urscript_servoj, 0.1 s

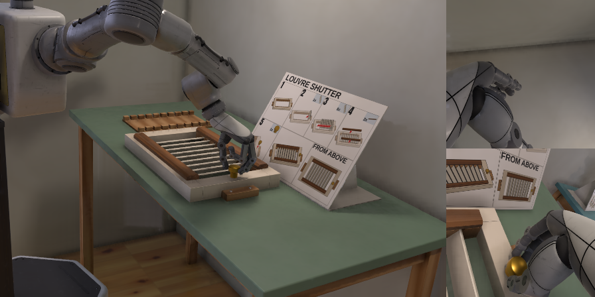R joints 72 122 -97 126 -125 59 -83, 355 -586 72, 1 1 -100, 49 -87 -1, 27, tips 14 25 134, 26 69 135, 7 69 136, -11 43 71. L joints -5 31 13 127 -113 11 -91, 517 282 299, 47 -69 56, -85 -52 8, 104, tips 9 10 133, 25 -112 135, 6 -113 135, -11 -113 131. Torso joints 614. Base. Camera -583 -1493 577, 66 67 -33, 73 -68 8
servoj([1.2602, 2.1343, -1.6870, 2.2000, -2.1828, 1.0315, -1.4411]) # right
rq_move(188) # right
set_thumb([0.014, 0.025, 0.134]) # right
set_index([0.026, 0.069, 0.135]) # right
set_middle([0.007, 0.069, 0.136]) # right
set_ring([-0.011, 0.043, 0.071]) # right
servoj([-0.0828, 0.5350, 0.2227, 2.2192, -1.9780, 0.1895, -1.5799]) # left
rq_move(0) # left
set_thumb([0.009, 0.010, 0.133]) # left
set_index([0.025, -0.112, 0.135]) # left
set_middle([0.006, -0.113, 0.135]) # left
set_ring([-0.011, -0.113, 0.131]) # left
set_torso([0.614])
set_base([0.000, 0.000, 0.0000])

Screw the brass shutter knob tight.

servoj([1.2688, 1.9882, -1.6423, 2.1391, -2.0622, 1.3928, -1.0332]) # right
rq_move(233) # right
set_thumb([0.016, 0.047, 0.128]) # right
set_index([0.024, 0.059, 0.132]) # right
set_middle([0.006, 0.057, 0.131]) # right
set_ring([-0.011, 0.043, 0.069]) # right
servoj([-0.0831, 0.5366, 0.2220, 2.2191, -1.9770, 0.1876, -1.5800]) # left
